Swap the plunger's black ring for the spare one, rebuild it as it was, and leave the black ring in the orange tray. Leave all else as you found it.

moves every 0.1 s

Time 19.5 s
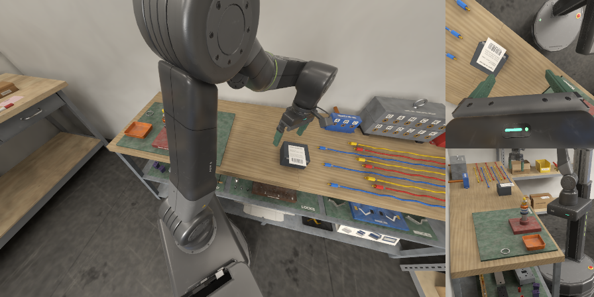C551 R561602351500600500411500454110e491505303

R499500500
hold
Re502496502
Re503491503
Re505487505
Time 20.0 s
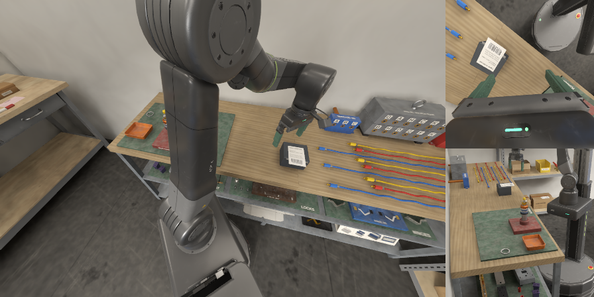C551 R561604351500600500411500454110e492506304

Re506486506
Re506485506
Re506486506
Re505487505
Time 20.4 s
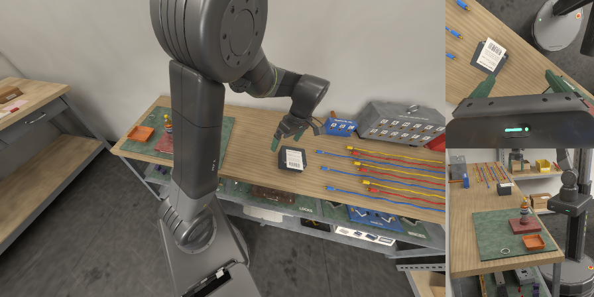C551 R561612351500600500411500454110e494507307

Re504490504
R499499499
Re501497501
hold
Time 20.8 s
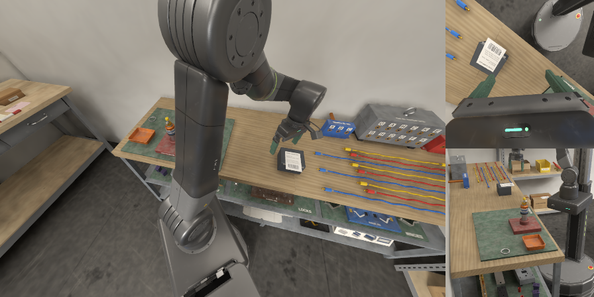C551 R561615351500600500411500454110e495507308

hold
hold
hold
B501503500
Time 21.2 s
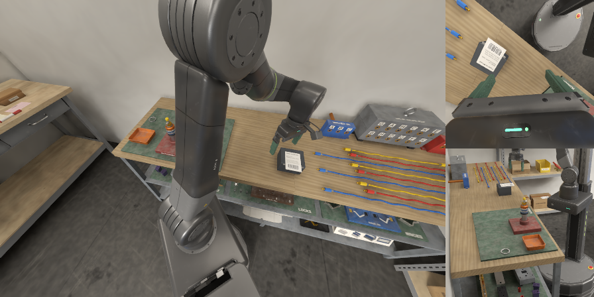C551 R561616351500600500411500454110e495507308

B506512500
B512524500
B518535500
B523544500
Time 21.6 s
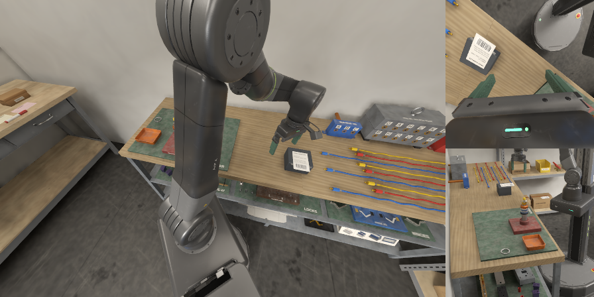C551 R560615351500600500411500454110e497507308

B526551500
R499500501 B527553500
B526552500
B525548499
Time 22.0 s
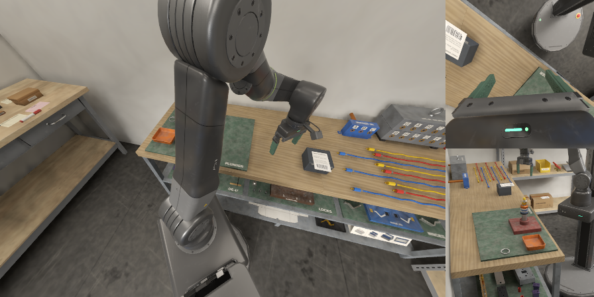C551 R561615351500600500411500454110e499507308

B521542499
B516533500
B511521500
B505509500
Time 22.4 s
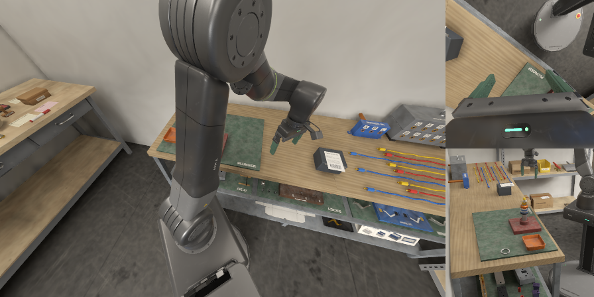C551 R561615351500600500411500454110e497507308

hold
hold
hold
hold
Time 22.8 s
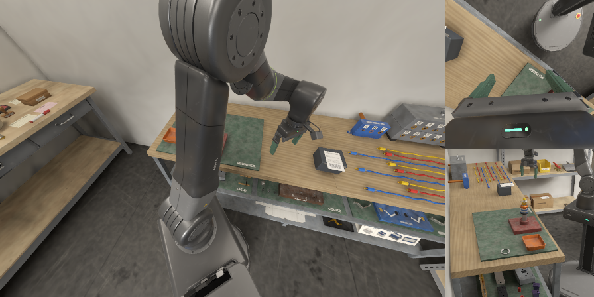C551 R561616351500600500411500454110e495507308

hold
hold
hold
R489498505500500500460
R477496512500500500460
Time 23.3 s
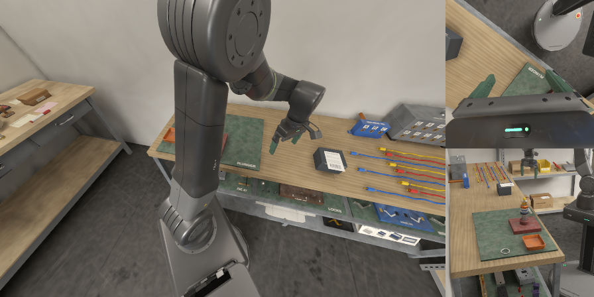C551 R559615352500600500411500454110e494507308

R465493518500501500460
R458492523500502500460
R455491525500507500460
R454491525500511500473
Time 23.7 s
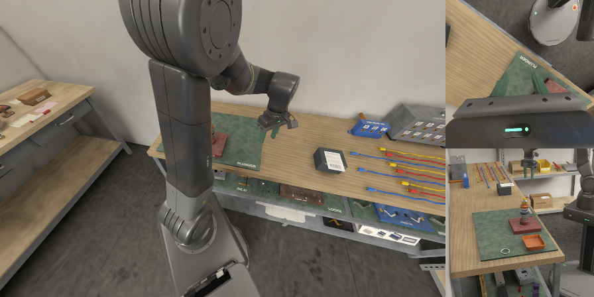C551 R543612361500600500409500458039e486505306

R454491525501514500500
R454491525501517500500
R454491524500518501500
R454491525500517501500
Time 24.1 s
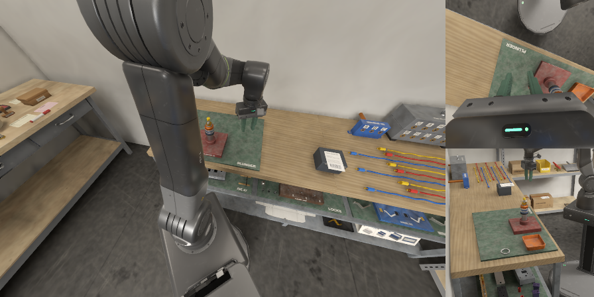C551 R523608372501600500402501481032e479504304

R454491525500517501500
R454491525500517500500
R454491526501517500500
R454491525501517501500
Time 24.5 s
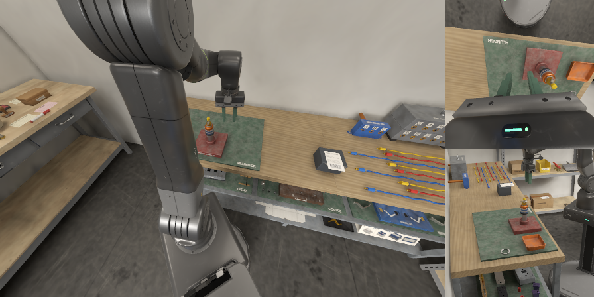C551 R503605384501600500400501507032e475504306

R454492525500514501500
R456495524500510501500
R463497520500506501500
R473499514
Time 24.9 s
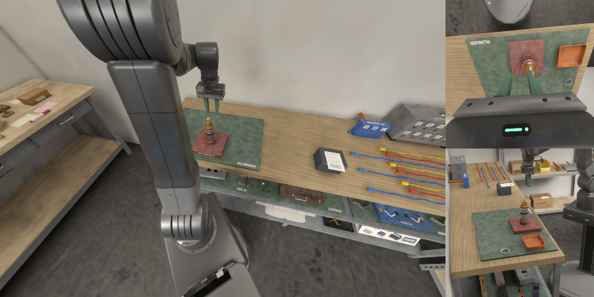C551 R484602394500600499403500523032e471505311

R486500507
hold
R500499499
hold
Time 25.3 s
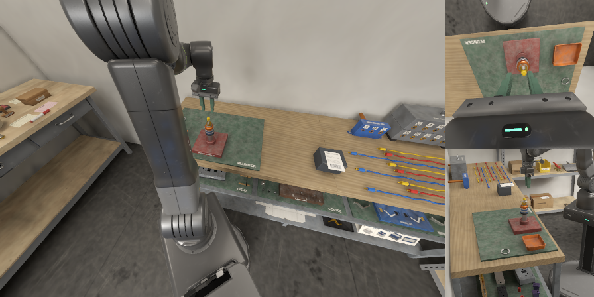C551 R481602396500600500403500523032e470506312

hold
hold
hold
R500499498
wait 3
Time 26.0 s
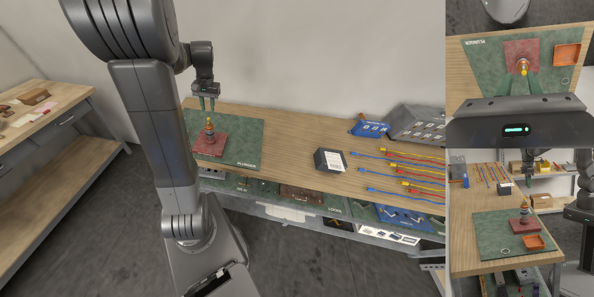C551 R481602396500600500403500523032e470505312

R499499506
R497499513
R496500516
R497500515
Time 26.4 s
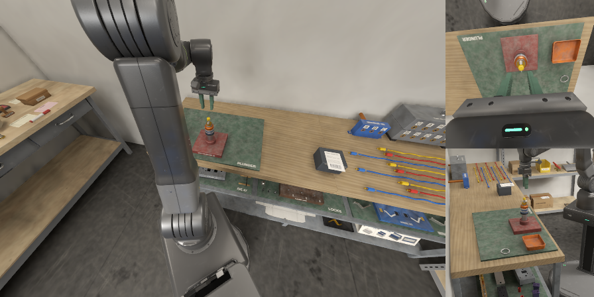C551 R480602401500600500403500523032e469507316

R498500509
hold
hold
R500499498
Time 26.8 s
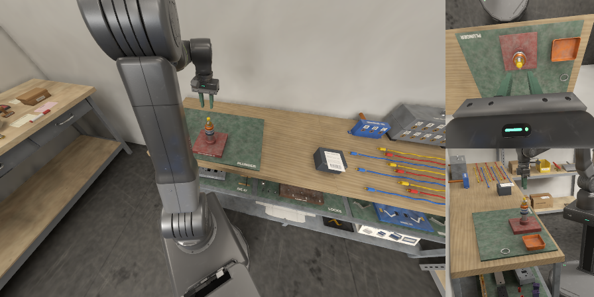C551 R479602403500600500403500523032e469507318

hold
hold
R500511499
R500524499
R500535499
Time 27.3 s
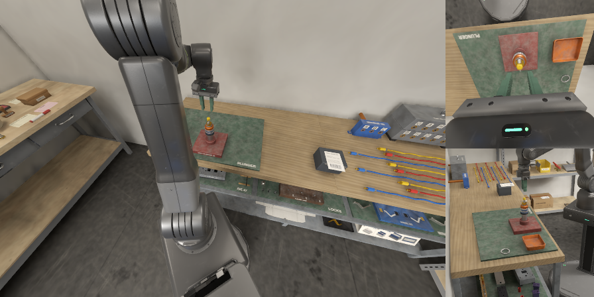C551 R479607403500600500403500523032e469508321

R500539499
R499530499
R499517499
hold
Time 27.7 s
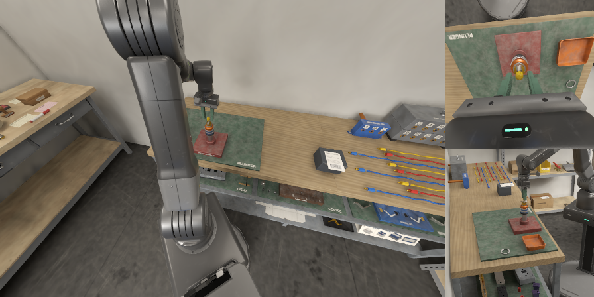C551 R479620403500600499403500523032e469511326

R500501499
R500499499501500500474
hold
hold
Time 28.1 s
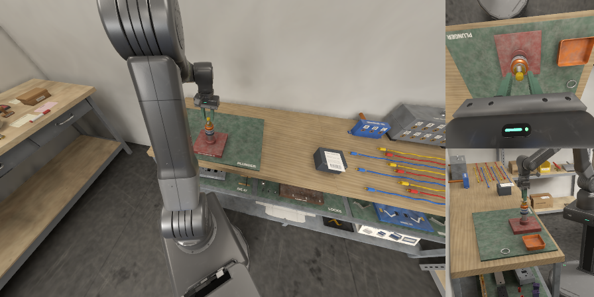C551 R479621403500600500403500523032e469511326

hold
hold
hold
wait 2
R500496499
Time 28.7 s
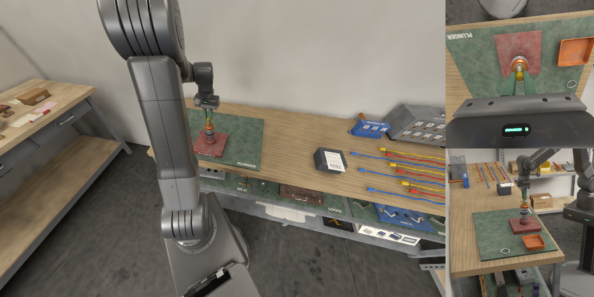C551 R479621403500600500403500523016e469511326

R500493499
R499489499
R499484499
R500488499
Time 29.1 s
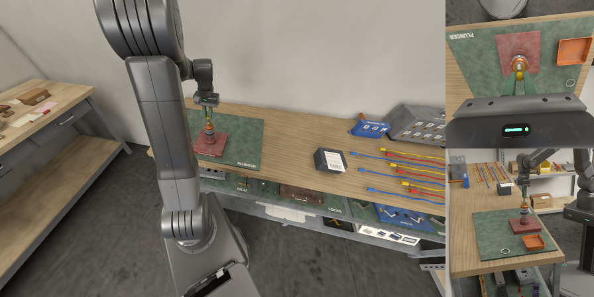C551 R479617403500600500403500523016e469510325

R500491499
R500491499
R500492498
R500495498
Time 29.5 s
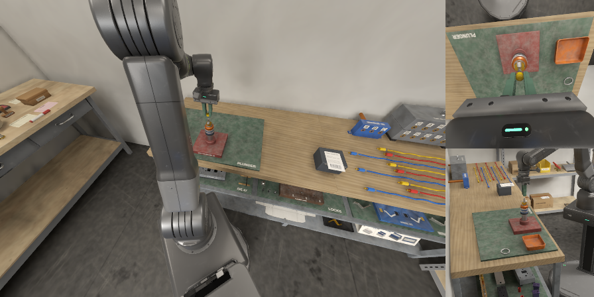C551 R479614403500600500403500523016e469509323

hold
hold
hold
R510500497500500500506
R521502494
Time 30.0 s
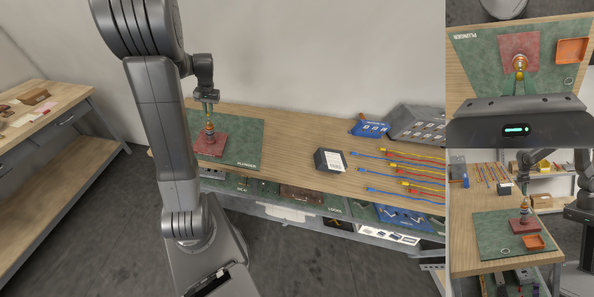C551 R481613403500600500403500523016e470509323

R531511492
R535523491500500499500
R531535491
R524542493
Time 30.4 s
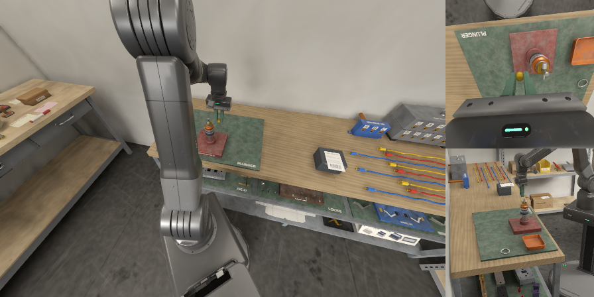C551 R493621400500600500403500523016e474511327

R521545494
R520545494
R520545494
R521545494
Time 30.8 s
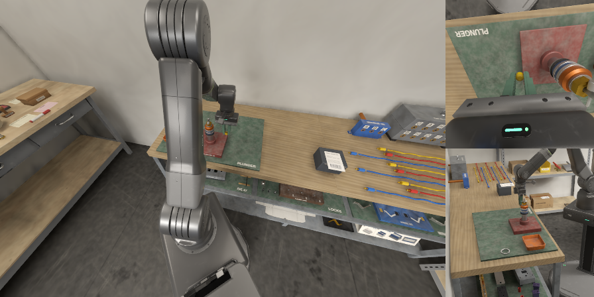C551 R504644397500600500403500523016e479517339

R521545494
R519543494
R513538495
R506532497
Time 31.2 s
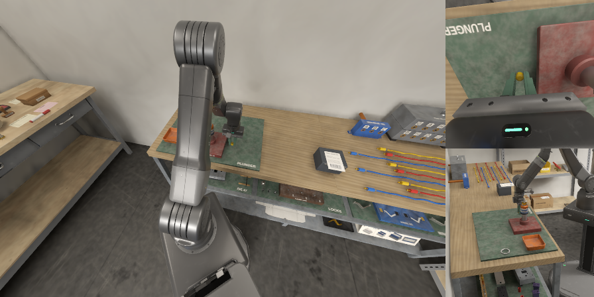C551 R512661395500600500403500523016e486527351

R501521498
R500511499
R500504499
hold
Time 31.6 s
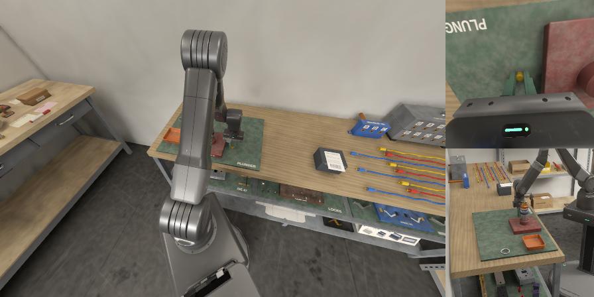C551 R513669395500600500403500523016e487531355

hold
R499500499500500500516
hold
hold
hold
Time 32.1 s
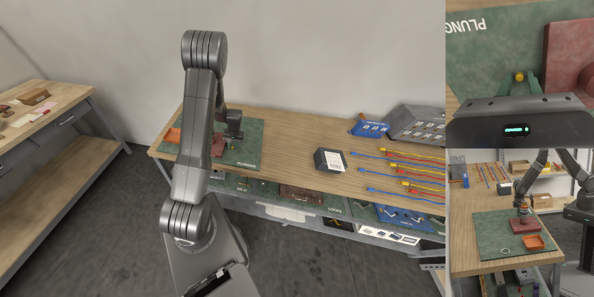C551 R513670395500600500403500523032e487531355

hold
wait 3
R499488499500500500494
R498475499
R492463499
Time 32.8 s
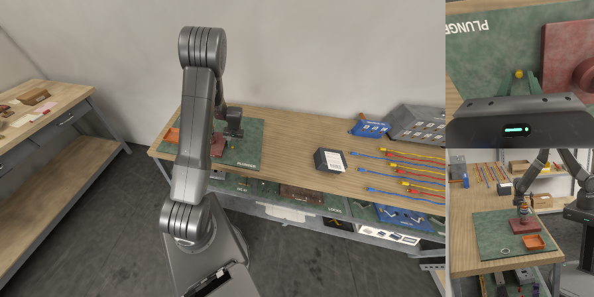C551 R512664395500600500403500523032e486528352

R486456501
R482452502
R480453502
R480453502
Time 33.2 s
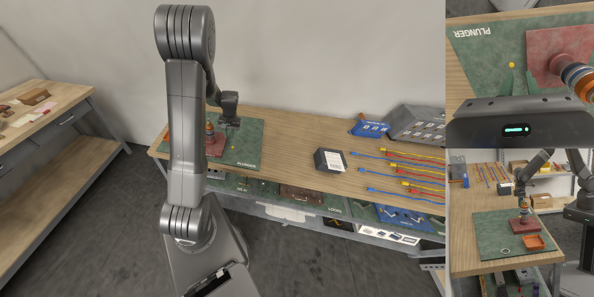C551 R505644396500600500403500523026e480517339

R480453502
R479453501
R479454502
R479455502
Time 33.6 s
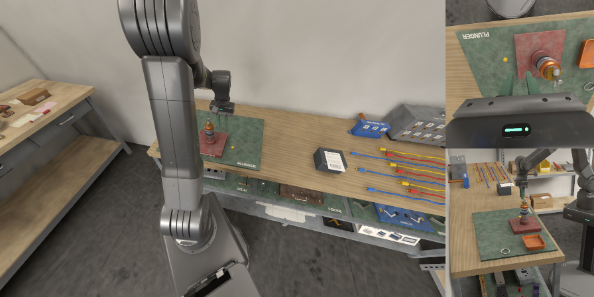C551 R496624398500600500403500523026e475510326

R477459503
R472476503
R469495503
R472507504
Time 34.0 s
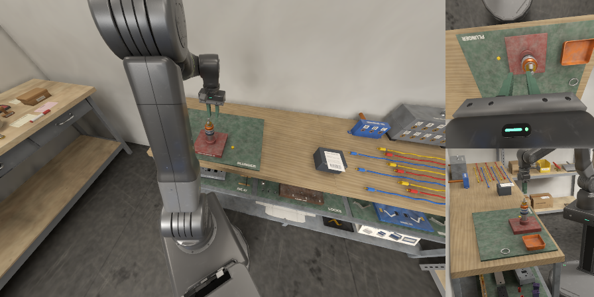C551 R485613399500600500403500523026e470508320

R478511503
R488508501
R496503499
hold
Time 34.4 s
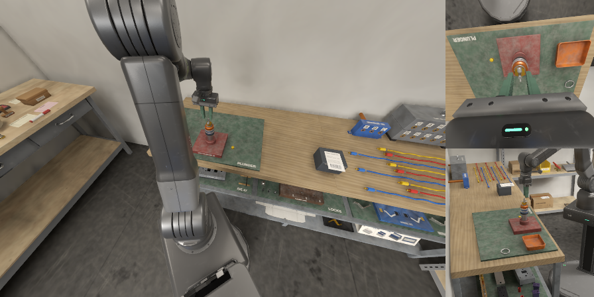C551 R479616400500600500403500523026e469509322

hold
R500505498
R500512497
R500517497
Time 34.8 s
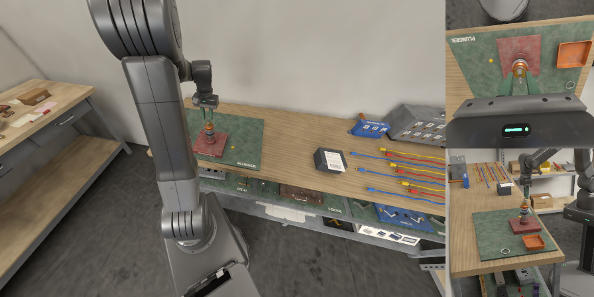C551 R479618400500600500403500523026e468509323

R499517498
R499514499
R500509499
hold
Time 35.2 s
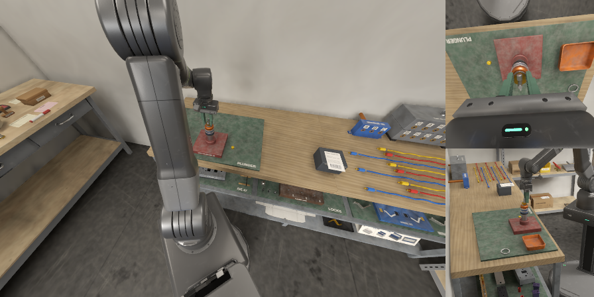C551 R479626399500600500403500523026e468511326

R500500499
R500499499500500500482
hold
hold
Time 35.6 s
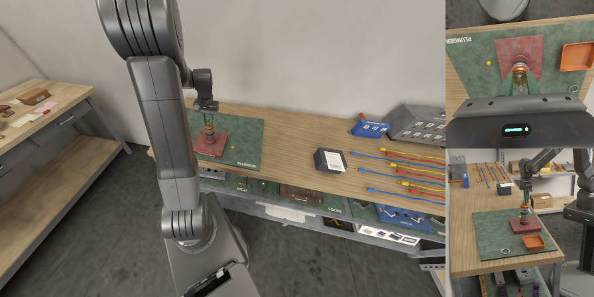C551 R479626400500600500403500523026e468511327

hold
hold
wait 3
R498500494
R497500488
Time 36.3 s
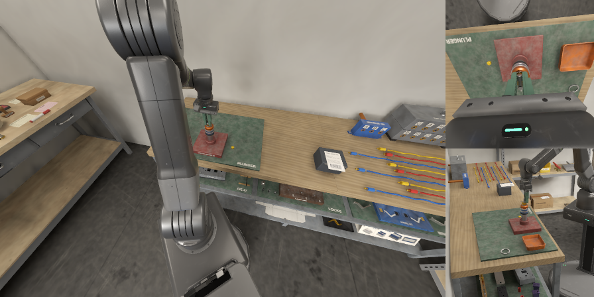C551 R478626399500600500403500523011e468511326

R496500484
R496499483
R496499484
R497500486
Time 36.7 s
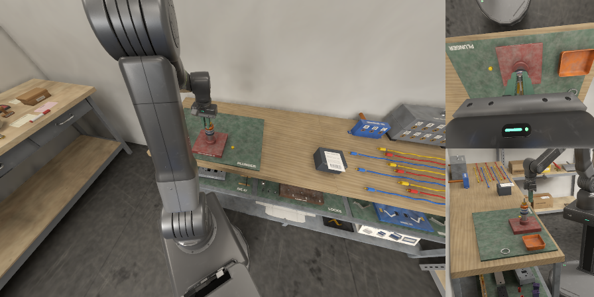C551 R477626393500600500403500523011e468508321

R498500491
hold
hold
hold
